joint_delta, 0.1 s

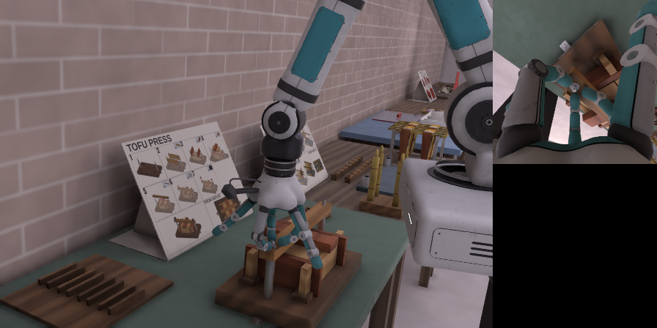R joints 6 19 140 0 20 105, 390 -32 147, 0 0 -100, -36 -93 0, 24, tips 0 -20 133, 109 -36 132, 12 16 133, -11 16 132, -111 -36 130. Torso joints 777. Base. Camera 272 896 563, 19 -95 -26, -98 -21 7

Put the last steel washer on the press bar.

R500500500500500500501t500500500i504499496m500500500r500500500l499499499 B500500500
